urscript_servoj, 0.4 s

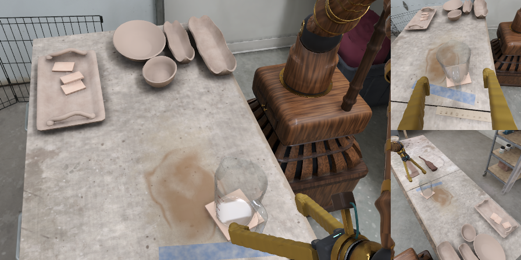R joints -65 42 77 -27 100 -33, 504 680 162, 16 -72 -67, -98 -21 0, 140. Camera 769 1012 837, -19 -65 -73, -97 25 3
servoj([-1.1262, 0.7345, 1.3459, -0.4772, 1.7532, -0.5684])
rq_move(0)

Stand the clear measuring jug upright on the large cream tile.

servoj([-1.1427, 0.7448, 1.2539, -0.4789, 1.8399, -0.5946])
